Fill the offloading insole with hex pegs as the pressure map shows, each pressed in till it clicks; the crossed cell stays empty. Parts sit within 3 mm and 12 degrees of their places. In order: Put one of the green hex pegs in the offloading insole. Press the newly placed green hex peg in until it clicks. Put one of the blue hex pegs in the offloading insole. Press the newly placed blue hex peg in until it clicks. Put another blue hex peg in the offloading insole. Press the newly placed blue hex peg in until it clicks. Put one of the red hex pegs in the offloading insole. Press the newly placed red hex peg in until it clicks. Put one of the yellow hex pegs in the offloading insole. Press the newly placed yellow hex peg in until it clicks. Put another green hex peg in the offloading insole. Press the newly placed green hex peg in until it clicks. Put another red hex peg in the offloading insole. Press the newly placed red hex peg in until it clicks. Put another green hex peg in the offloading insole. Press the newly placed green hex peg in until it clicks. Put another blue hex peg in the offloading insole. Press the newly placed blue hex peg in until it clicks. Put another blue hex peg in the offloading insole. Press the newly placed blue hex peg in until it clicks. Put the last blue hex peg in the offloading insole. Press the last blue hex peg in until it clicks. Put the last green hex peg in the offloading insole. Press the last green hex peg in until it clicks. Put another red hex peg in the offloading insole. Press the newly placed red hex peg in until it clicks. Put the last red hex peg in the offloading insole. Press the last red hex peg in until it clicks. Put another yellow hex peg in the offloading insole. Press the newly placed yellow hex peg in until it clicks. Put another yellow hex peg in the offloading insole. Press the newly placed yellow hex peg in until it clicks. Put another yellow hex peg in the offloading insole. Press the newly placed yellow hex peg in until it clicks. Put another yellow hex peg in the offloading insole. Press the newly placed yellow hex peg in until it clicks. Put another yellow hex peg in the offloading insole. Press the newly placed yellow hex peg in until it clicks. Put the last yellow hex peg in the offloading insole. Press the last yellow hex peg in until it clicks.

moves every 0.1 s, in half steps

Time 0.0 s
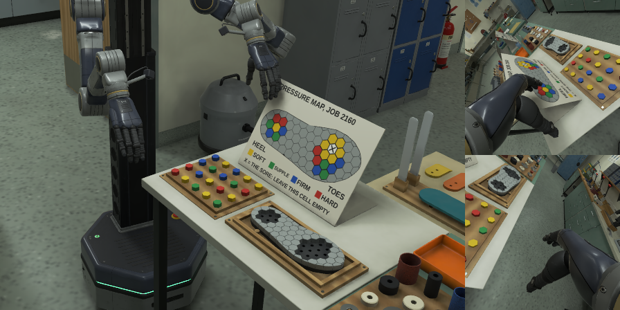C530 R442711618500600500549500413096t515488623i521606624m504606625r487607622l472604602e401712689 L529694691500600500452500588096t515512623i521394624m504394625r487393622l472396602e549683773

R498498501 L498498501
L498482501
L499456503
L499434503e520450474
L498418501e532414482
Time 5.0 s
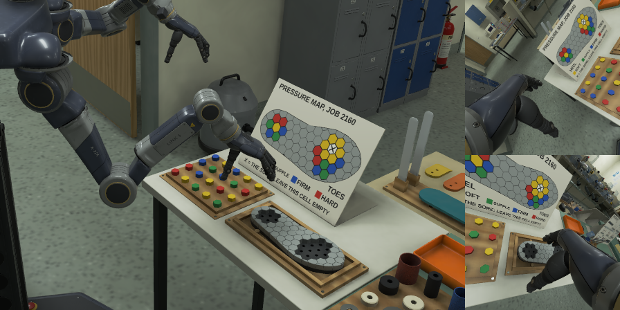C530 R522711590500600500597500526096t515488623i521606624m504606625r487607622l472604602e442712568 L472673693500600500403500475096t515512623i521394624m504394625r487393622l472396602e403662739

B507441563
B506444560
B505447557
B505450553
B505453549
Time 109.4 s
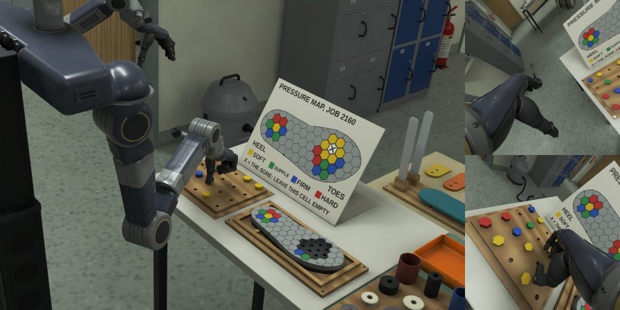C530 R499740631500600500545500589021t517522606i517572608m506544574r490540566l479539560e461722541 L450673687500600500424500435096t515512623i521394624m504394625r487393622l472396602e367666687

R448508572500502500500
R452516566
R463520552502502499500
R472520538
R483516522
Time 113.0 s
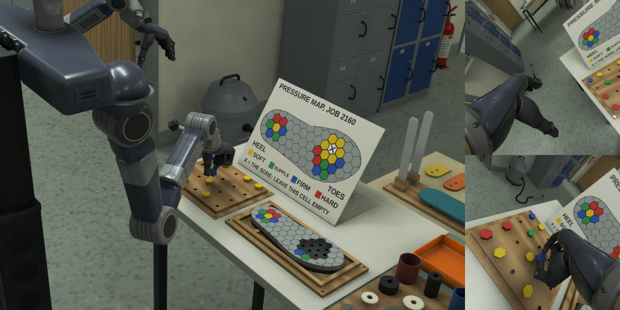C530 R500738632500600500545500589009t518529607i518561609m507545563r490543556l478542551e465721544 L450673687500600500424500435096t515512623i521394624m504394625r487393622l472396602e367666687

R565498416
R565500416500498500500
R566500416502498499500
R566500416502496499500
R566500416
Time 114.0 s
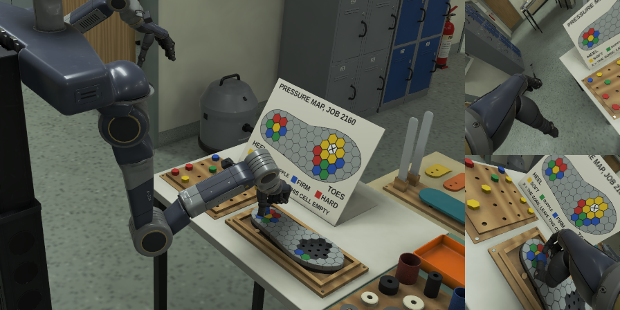C530 R537738586500600502540498591009t518529607i518561609m507545563r490543556l478542551e463722537 L450673687500600500424500435096t515512623i521394624m504394625r487393622l472396602e367666687

R565500416
R565498416499498498500
R565498416499496498500
R565500418
R560502425500498500500e553480478
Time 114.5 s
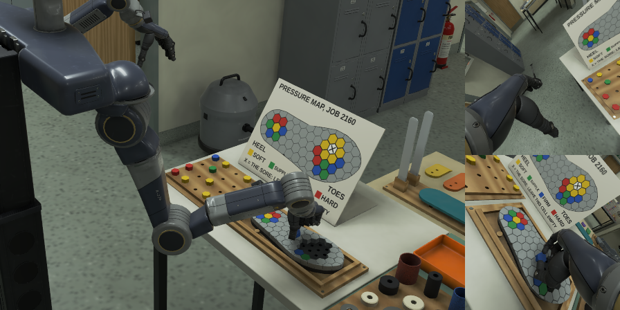C530 R555738563501600502538497592009t518529607i518561609m507545563r490543556l478542551e477718535 L450673687500600500424500435096t515512623i521394624m504394625r487393622l472396602e367666687

R552506433500498500500
R541506444
R530504459
R518504475499498498500
R509504485
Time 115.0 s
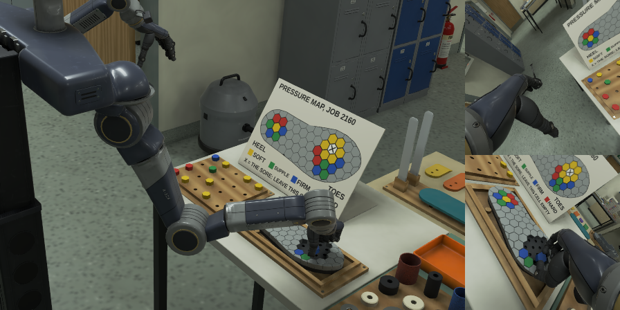C530 R565740552501600502536497593009t518529607i518561609m507545563r490543556l478542551e486714531 L450673687500600500424500435096t515512623i521394624m504394625r487393622l472396602e367666687

Rt499511493
hold
hold
R499506498503492503500
R499514498504486505500
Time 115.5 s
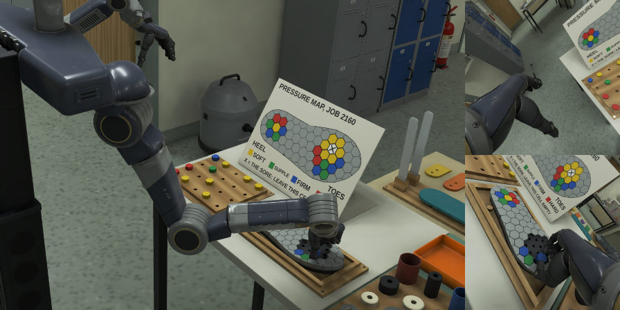C530 R565742551499600504532497595008t518530607i518562609m507545563r490543556l478542551e487713530 L450673687500600500424500435096t515512623i521394624m504394625r487393622l472396602e367666687

R499516498503490503500
R497516499
R499512498500500500500
R499508498
R497504499
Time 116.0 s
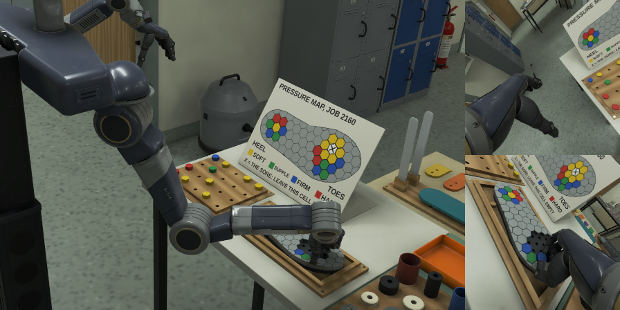C530 R565745551499600505530496595008t518530607i518562609m507545563r490543556l478542551e488712530 L450673687500600500424500435096t515512623i521394624m504394625r487393622l472396602e367666687

hold
hold
Rt499508496i502489495
R497500499t500503499i501496499
Rt500499500i500501500
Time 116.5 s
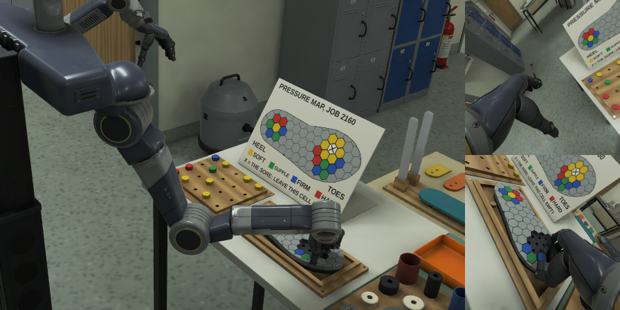C530 R565745551499600504530496595009t518530607i518562609m507545563r490543556l478542551e488713530 L450673687500600500424500435096t515512623i521394624m504394625r487393622l472396602e367666687

R497498497t500497500i500502500
R498490496t500496500i499504500
R497484493497500499500t499495500i499505500
R494486481495500498500t499493500i499509499m500499505r500498504l501498502
R492494471495500498500t499496500m500498507r500499504l500499502
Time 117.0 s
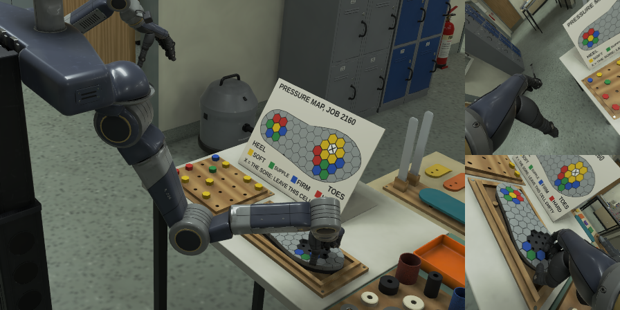C530 R564743548499600502530498595020t517522607i517570609m507544566r490542558l479541552e488713529 L450673687500600500424500435096t515512623i521394624m504394625r487393622l472396602e367666687

R494502474495500498500i500504499m500498508r500498507l500498505
R496510484t500500499m500500506
R497518493r500500503
R497524497m500501502r500500502l500500502
R497528499r500500502
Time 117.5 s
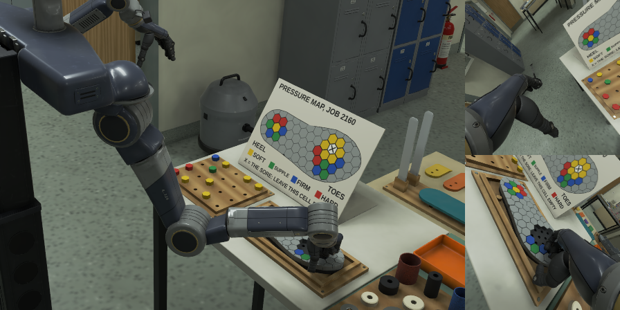C530 R564745546501600501530499596021t517521606i517572606m507544573r490541564l478539557e487713528 L450673687500600500424500435096t515512623i521394624m504394625r487393622l472396602e367666687

R498530496i499500502l501500502
R498526496r500500502
Ri499501504r500500501
Ri499502505l500500501
hold
R496516495i499503506
R496498495
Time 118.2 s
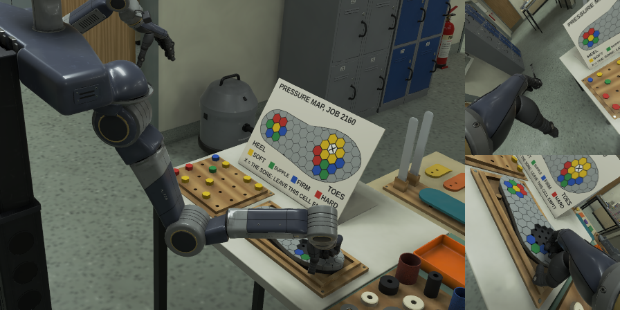C530 R564746546501600501530498595021t517521606i517571606m507544574r490540566l479539559e486713529 L450674687500600500424500435096t515512623i521394624m504394625r487393622l472396602e367666687

R495480498i498504506
R493476509
R486476523i500501500
R474480546500498500500i501498497
R464484565
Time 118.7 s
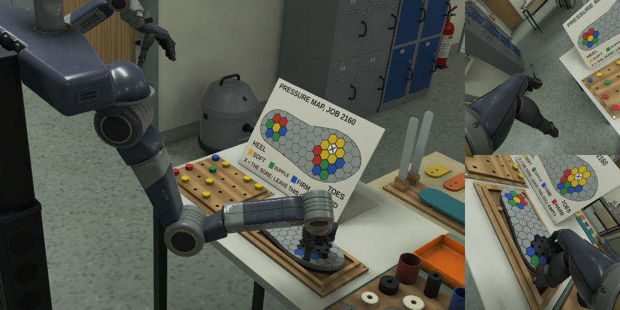C530 R560741553500600500529500596022t517521606i517573609m507544574r490540566l479539559e485714530 L450673687500600500424500435096t515512623i521394624m504394625r487393622l472396602e367666687

R459492578500498500500
R454498587500496500500
R454500591
R452500592500498500500
R451498590500498500500
